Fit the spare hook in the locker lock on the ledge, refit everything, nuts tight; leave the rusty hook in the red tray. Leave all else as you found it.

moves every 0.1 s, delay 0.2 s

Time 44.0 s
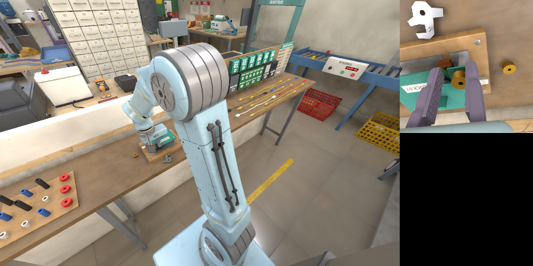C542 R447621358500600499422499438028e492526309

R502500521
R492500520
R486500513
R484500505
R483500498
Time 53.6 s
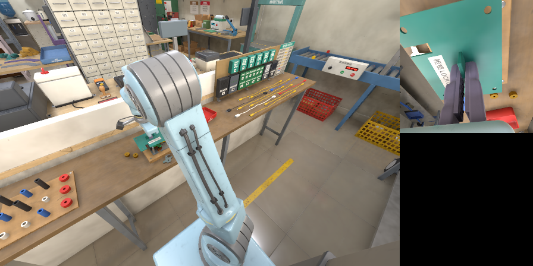C543 R435615363500600500439500580004e481529306

R461512455
R463516458500500501500
R466522462
R472527468
R483528480
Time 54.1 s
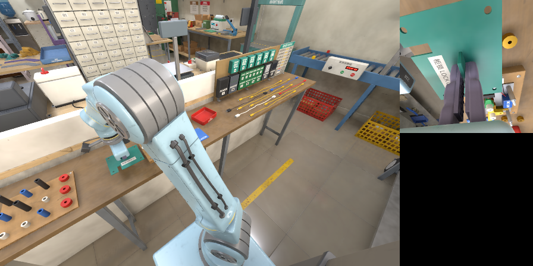C543 R416622341500600500440500580004e472531299

R492526490
R498518498
R500510500
R501504500
R500501500
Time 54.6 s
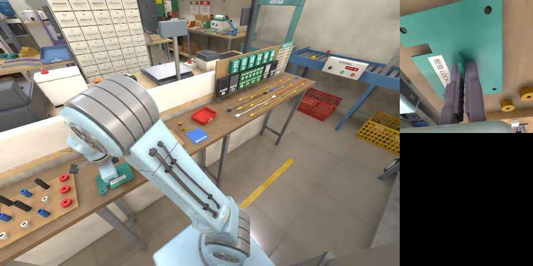C543 R409634334500600500440500580004e464535298

hold
hold
R500499500
hold
hold
hold
R500500500500500500515
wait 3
R500497500
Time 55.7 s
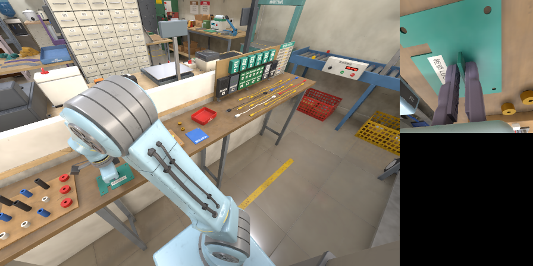C543 R409635334500600500439500580021e464535298

R500486501
R502474504
R511466514
R522466525
R532473534
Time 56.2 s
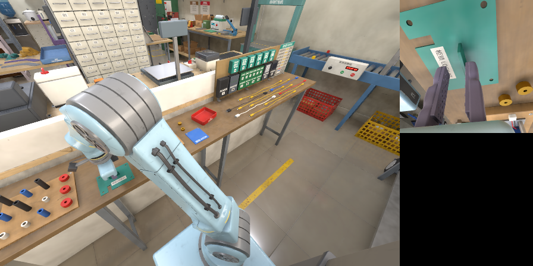C542 R412625337500600500439500580021e470532298

R538481540
R541488544
R540493544
R541498544
R540501543
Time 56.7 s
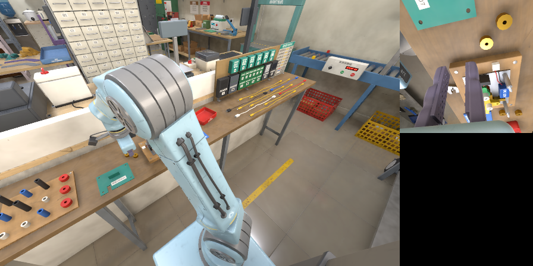C542 R429615356499600500439500580021e480528304

R539503542
R534506536500500499500
R526509527
R518511519
R509507510
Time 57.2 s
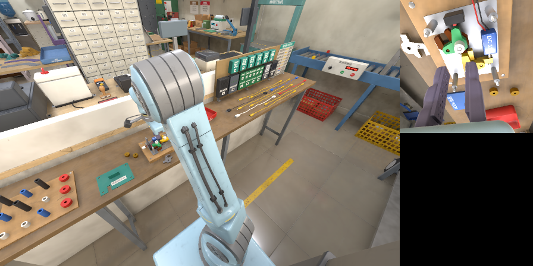C543 R450617378500600500439500579021e483530314

hold
hold
hold
R499509499
R499518499
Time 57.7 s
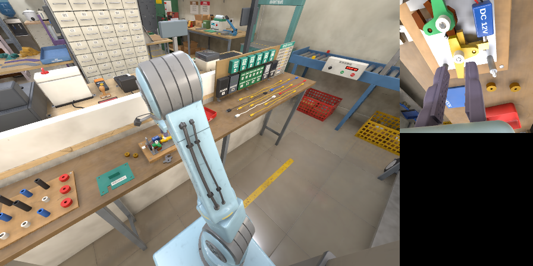C543 R452619381500600500439500579021e483531316

R500517499
R501509499
R501503499
hold
hold
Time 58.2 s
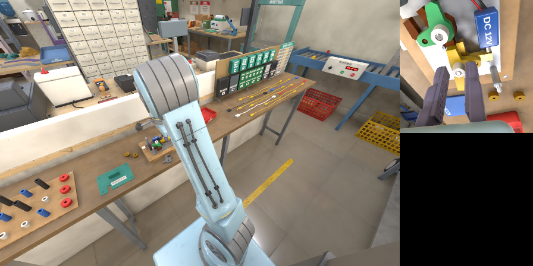C543 R452626381500600500439500580021e481532317

hold
R500500500500500500479
hold
hold
hold
hold
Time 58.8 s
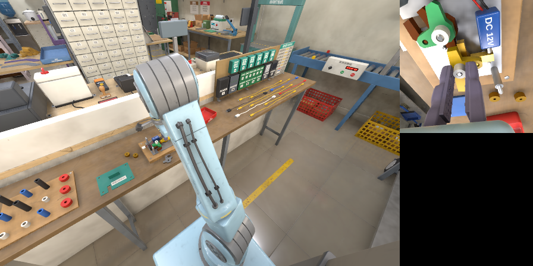C542 R452626381500600500439500580014e481532317

hold
R500498501
R500488500
R501477502
R502476513
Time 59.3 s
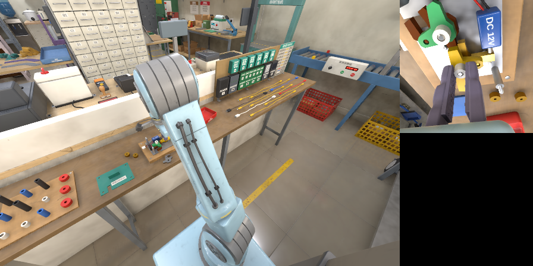C543 R453624380500600500439500580013e482532316

R503483527
R504496542
R505508551
R505518554
R505522551
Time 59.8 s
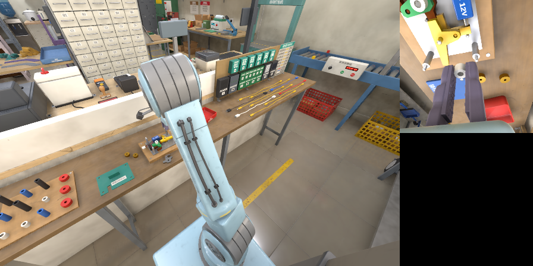C542 R454617394500600500439500579013e480537326

R505526545
R504528536
R502526520
R500523507
R500516500
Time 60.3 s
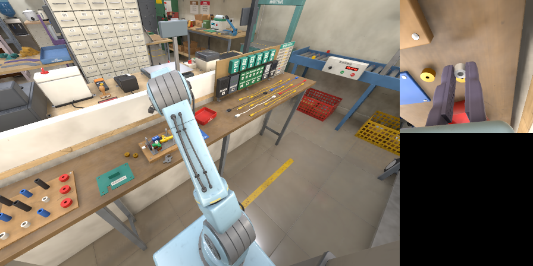C543 R457631418500600500439500580013e476551344

R500510500
hold
hold
R500501500500500500510
R500501500500500500508
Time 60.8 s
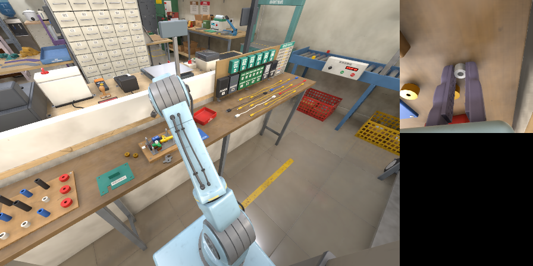C542 R456636418500600500439500580013e475553346

hold
hold
R500499500
R500489500
R499478499
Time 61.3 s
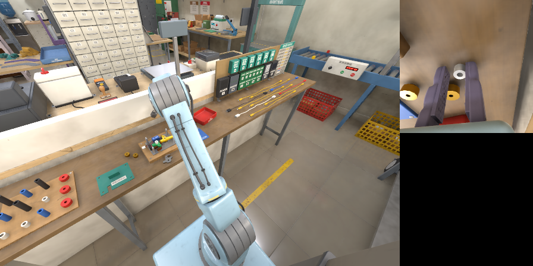C543 R456636418500600500439500580021e475553346

R496471489
R492470476
R489474463
R487481454
R486487450
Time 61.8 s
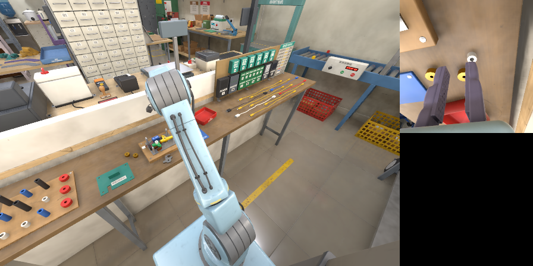C543 R453622409500600500439500579021e476544335

R486490449
R486493449
R487496451
R489503461
R492509473
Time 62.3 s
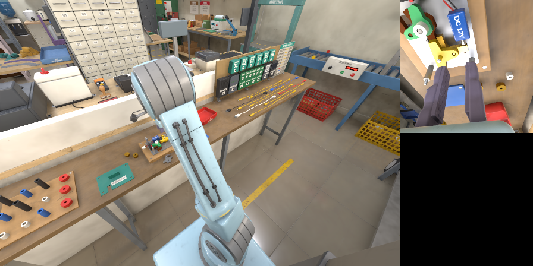C542 R446617381500600501439500580021e480532315

R496516486
R499518495
R500515500
R501510499
hold
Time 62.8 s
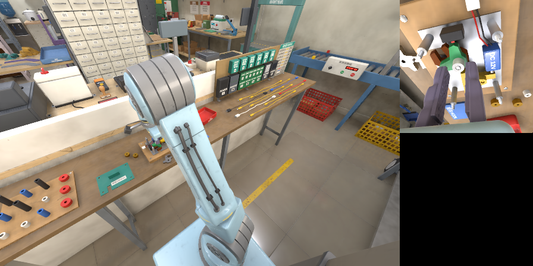C543 R444624373500600500439500580021e479532313

R500501500
hold
hold
R500500500500500500479
hold
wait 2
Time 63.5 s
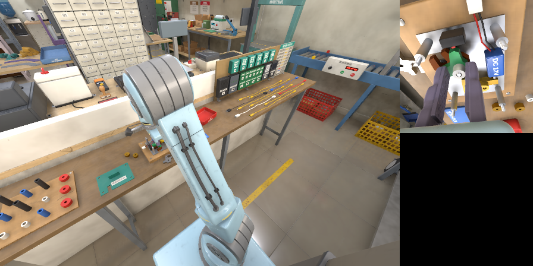C543 R444626373500600500439500580018e478532313

R500500501
hold
R500494501
R500483501
R496475501
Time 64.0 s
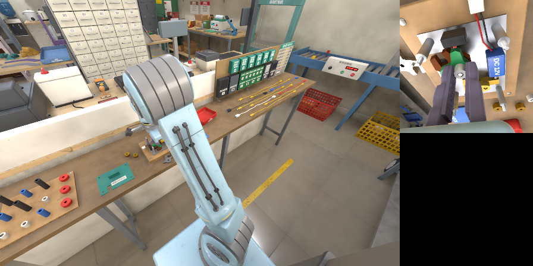C543 R445625373500600500439500580013e479531313

R489476501
R476486502
R460500504
R451514505
R451521505
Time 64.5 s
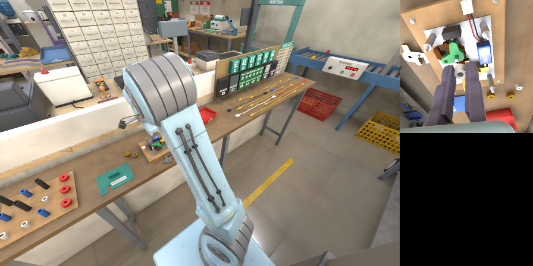C542 R434616374500600500439500580013e476533312

R456526504
R464529503
R477528502
R489524501
R496519501
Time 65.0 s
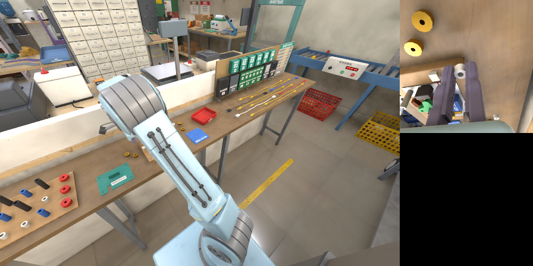C543 R413630376500600500439500580013e459545319

R499512500
R501506500
R501502500
hold
hold
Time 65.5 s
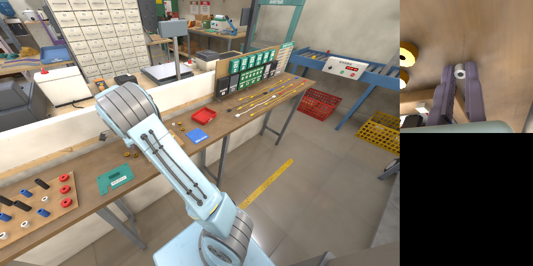C543 R412636376500600500439500580013e457547320

R500501500500500500530
hold
hold
hold
hold
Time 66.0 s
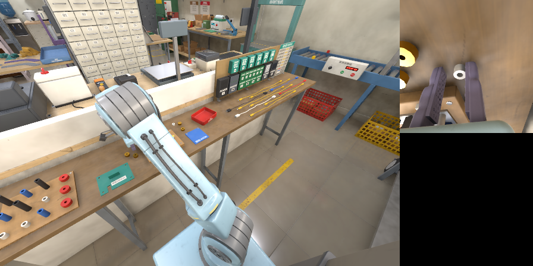C543 R412636376500600500439500580039e457547320

hold
R500493501
R500481501
R509470500
R527467499
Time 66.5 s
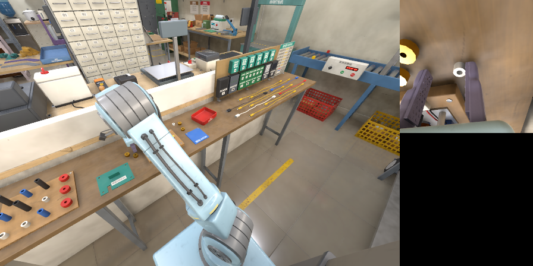C543 R412632376500600500439500580043e458546319

R544469498
R554476497
R553488497
R550501498
R534513498
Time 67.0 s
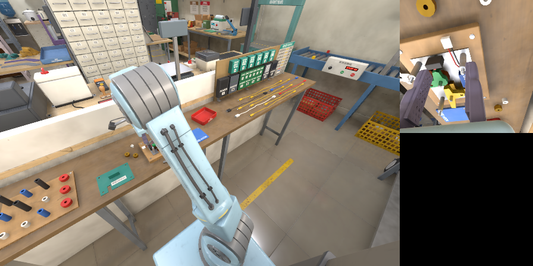C542 R437619375500600500439500579043e475533313

R517521499
R504521499
R501515499
R501507499
hold
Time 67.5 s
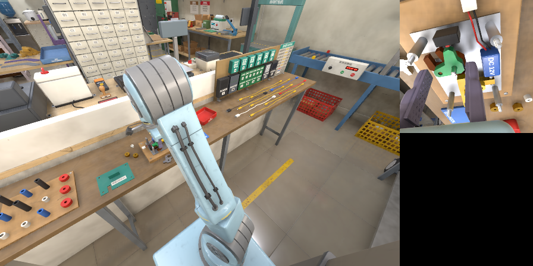C543 R445627374500600500439500580043e478533314

hold
hold
R500500500500500500460
R500500500500500500460
R500500500500500500460
hold
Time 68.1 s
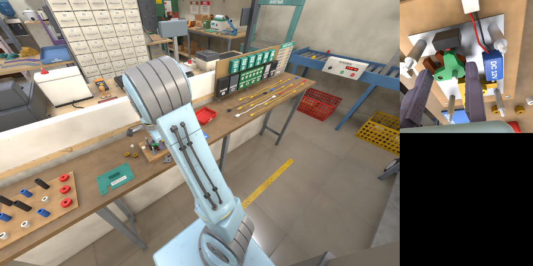C542 R445628374500600500439500580036e477533315

hold
hold
R500494500
R500483499
R500472498
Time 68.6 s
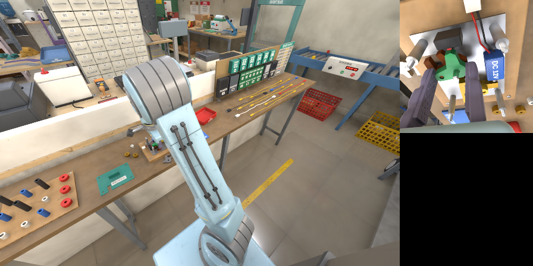C543 R445626374500600500439500580035e478532314

R498466497
R492475489
R484493476
R478513467
R477526464
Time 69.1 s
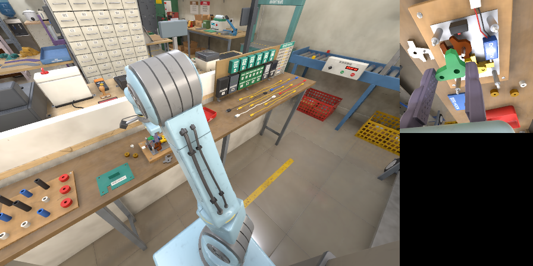C543 R440616366500600500439500580035e482529308

R479532468
R482532473
R487529481
R493525489
R498518496
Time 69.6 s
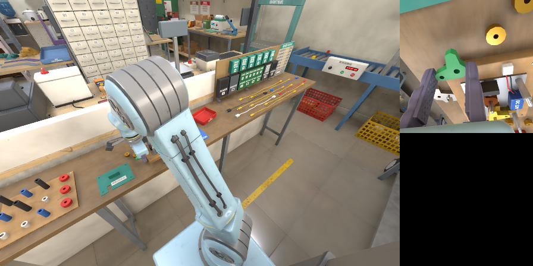C543 R431632352500600500439500580035e475531305

R500512499
R500505500
R500502500
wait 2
R500500500
hold
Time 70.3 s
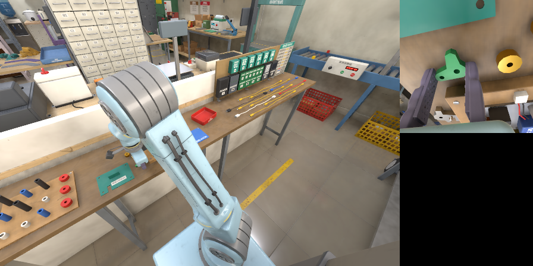C543 R431636352500600500440500580035e472532306

hold
hold
R500500500500500500510
R500500500500500500508
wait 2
R500496501
R500487502
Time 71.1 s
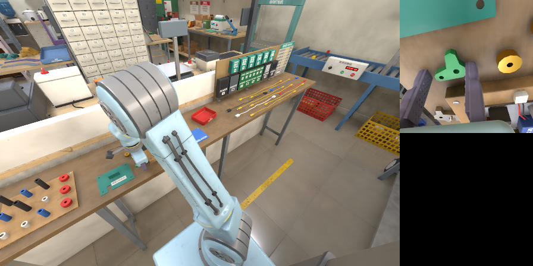C543 R431636352500600500440500580043e472532306

R503476507500501500500
R510470518500502500500
R518470530500502500500
R523474539500503500500
R526481543500503500500
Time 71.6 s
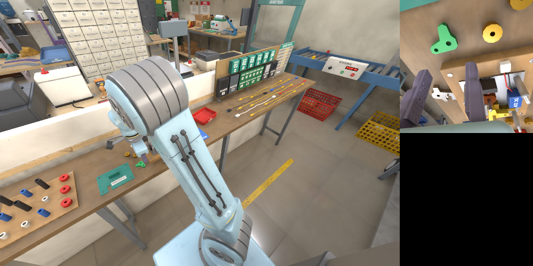C542 R436622361500600500442500581043e478530306

R528488545500503500500
R526497543500503500500
R522508536
R515516525500501500500
R507520512501501500500
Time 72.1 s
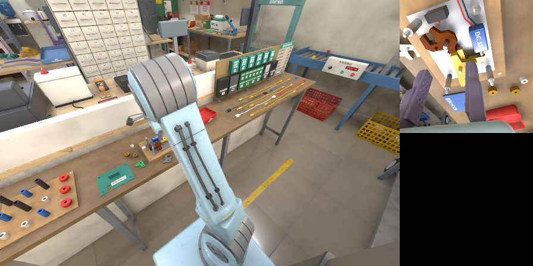C543 R449620383500600500445500584043e480532316

R502520503
R501514499
R501508499
hold
R500501499
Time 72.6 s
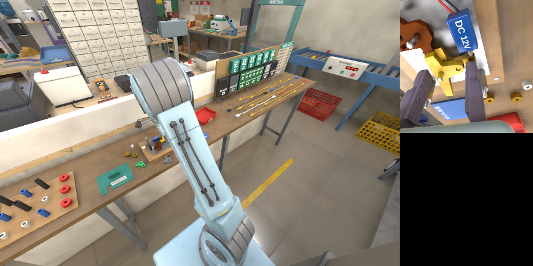C543 R450628385500600500446500584043e477535320

hold
hold
R500500500500500500460
R500500500500500500460
R500500500500500500460
hold
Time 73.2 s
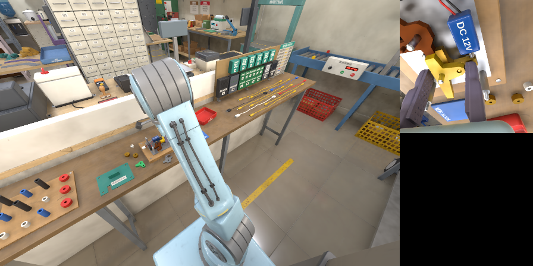C542 R450628385500600500446499584036e477535320

hold
hold
R499499500
R500490500
R500477499
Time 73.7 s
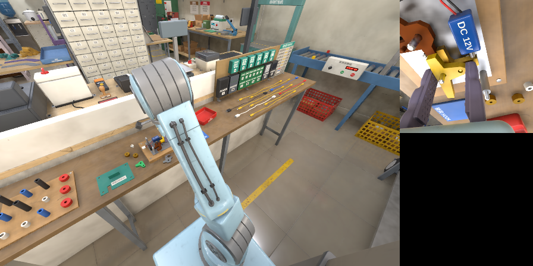C543 R450628385500600500446500584035e477535320

R499466499
R496463498
R479476494
R459493488
R446506484
